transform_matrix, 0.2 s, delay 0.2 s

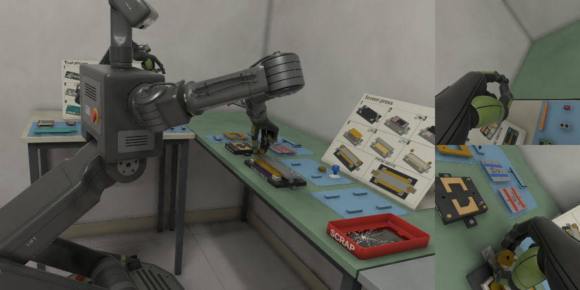R 472 -141 54, 1 -2 -100, 95 31 0, 34, tips 15 22 124, 23 71 125, 7 71 125, -10 41 65, -21 39 59. L 327 468 230, 31 15 -94, -85 -39 -34, 0, tips 33 -78 94, 29 -110 121, 5 -40 64, -10 -37 59, -22 -38 55. Base. Camera -331 -1019 403, 55 78 -28, 83 -55 8
right matrix: -0.308 0.951 0.011 0.472 0.951 0.308 -0.024 -0.141 -0.027 0.003 -1.000 0.054; gripper: 0.034; thumb: 0.015 0.022 0.124; index: 0.023 0.071 0.125; middle: 0.007 0.071 0.125; ring: -0.010 0.041 0.065; little: -0.021 0.039 0.059
left matrix: 0.423 -0.852 0.307 0.327 -0.906 -0.395 0.153 0.468 -0.009 -0.343 -0.939 0.230; gripper: 0.000; thumb: 0.033 -0.078 0.094; index: 0.029 -0.110 0.121; middle: 0.005 -0.040 0.064; ring: -0.010 -0.037 0.059; little: -0.022 -0.038 0.055
base: 0.000 0.000 0.000

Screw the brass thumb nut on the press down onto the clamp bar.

right matrix: -0.769 0.639 0.009 0.473 0.639 0.769 -0.017 -0.141 -0.018 -0.007 -1.000 0.052; gripper: 0.019; thumb: 0.016 0.031 0.123; index: 0.023 0.069 0.125; middle: 0.006 0.067 0.124; ring: -0.010 0.040 0.065
left matrix: 0.424 -0.853 0.306 0.327 -0.906 -0.395 0.153 0.468 -0.010 -0.342 -0.940 0.230; thumb: 0.033 -0.078 0.095; ring: -0.010 -0.037 0.058
